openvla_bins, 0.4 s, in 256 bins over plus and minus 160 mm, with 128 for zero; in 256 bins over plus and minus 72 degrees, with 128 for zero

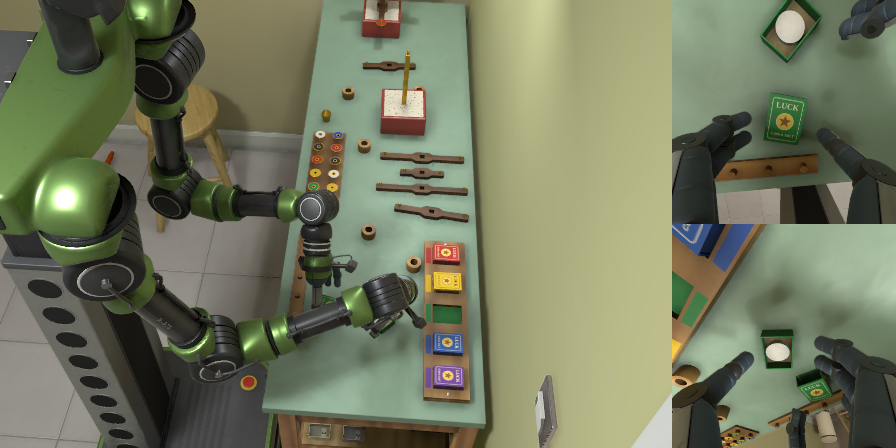R 111 208 1694, -15 48 86, -70 56 -44, 66, tips 0 -42 145, 12 41 147, -12 41 147. L -19 166 1728, 16 67 73, -24 74 -62, 71, tips 0 45 145, 12 -43 147, -12 -43 147. Base. Camera 2259, 0 -63 -77

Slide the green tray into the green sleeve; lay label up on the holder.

128 127 129 128 129 129 134 128 128 128 128 128 128 128 128 128 127 127 129 128 129 129 144 128 128 128 128 128 128 128 128 128 128 128 128
